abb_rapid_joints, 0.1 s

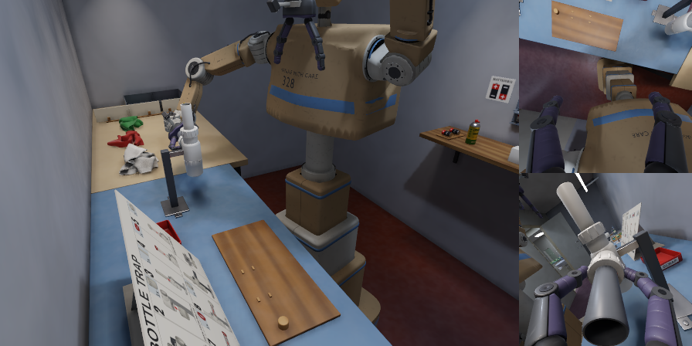R joints 63 58 -126 73 62 55 -147, 395 -260 191, 25 97 0, 82 -21 -53, 49, tips 0 -32 146, 0 33 146. L joints 156 13 -100 101 -85 64 -94, 254 125 472, 0 0 -100, 0 -100 0, 126, tips 0 75 146, 0 -74 147. Torso joints 601. Base. Camera 844 704 592, -55 -70 -46, -77 63 -3
T_ROB_R: MoveAbsJ [63.0,58.3,-126.1,73.1,62.2,55.4,-146.6], vmax, fine, tool0;
T_ROB_R: g_MoveTo 49.0;
T_ROB_R: Set_thumb [0.0,-32.3,145.7];
T_ROB_R: Set_index [0.0,33.3,146.1];
T_ROB_L: MoveAbsJ [156.5,12.8,-99.5,100.9,-84.6,64.3,-94.4], vmax, fine, tool0;
T_ROB_L: g_MoveTo 126.1;
T_ROB_L: Set_thumb [0.0,74.5,146.0];
T_ROB_L: Set_index [0.0,-74.0,146.6];
Set_torso [601.3];
Set_base [0.0,0.0,0.0];

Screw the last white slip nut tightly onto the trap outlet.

T_ROB_R: MoveAbsJ [61.1,60.6,-119.9,76.1,53.5,57.2,-123.8], vmax, fine, tool0;
T_ROB_R: g_MoveTo 33.9;
T_ROB_R: Set_thumb [0.0,-11.6,139.7];
T_ROB_R: Set_index [0.0,3.3,137.3];
T_ROB_L: MoveAbsJ [156.5,12.8,-99.5,101.0,-84.6,64.3,-94.3], vmax, fine, tool0;
Set_base [-0.1,-0.2,0.0];
